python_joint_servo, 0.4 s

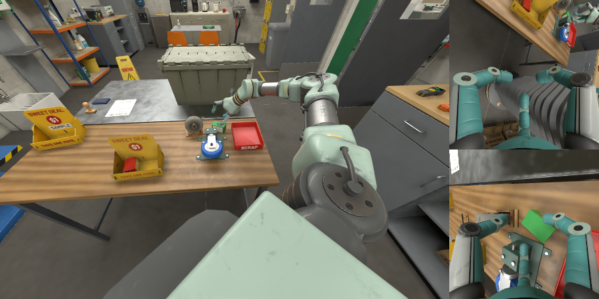R joints 95 71 -115 73 -69 41 -48, 594 -522 928, 59 25 -77, -71 -29 -64, 68, tips 0 -39 147, 38 22 146, -38 22 146. L joints 90 81 -80 123 -79 71 -56, 403 252 1077, 21 -68 -71, 20 -68 71, 43, tips 0 29 133, 25 -15 132, -26 -15 133. Torso joints 372. Base. Head -45 47. Camera 81 -57 1406, 48 -48 -73, -70 -71 0
right.servo_j([1.662, 1.238, -2.008, 1.279, -1.201, 0.722, -0.834])
right.gripper.move(0.068)
right.move_thumb(0.000, -0.039, 0.147)
right.move_index(0.038, 0.022, 0.146)
right.move_middle(-0.038, 0.022, 0.146)
left.servo_j([1.579, 1.416, -1.403, 2.140, -1.382, 1.231, -0.972])
left.gripper.move(0.043)
left.move_thumb(0.000, 0.029, 0.133)
left.move_index(0.025, -0.015, 0.132)
left.move_middle(-0.026, -0.015, 0.133)
torso.move(0.372)
base.move(0.000, 0.000, 0.000)
head.move(-0.779, 0.819)

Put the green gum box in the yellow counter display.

right.servo_j([1.530, 1.186, -1.934, 1.169, -1.067, 0.734, -1.038])
right.gripper.move(0.073)
right.move_thumb(0.000, -0.045, 0.147)
right.move_index(0.039, 0.023, 0.146)
right.move_middle(-0.039, 0.023, 0.146)
left.move_index(0.025, -0.015, 0.133)
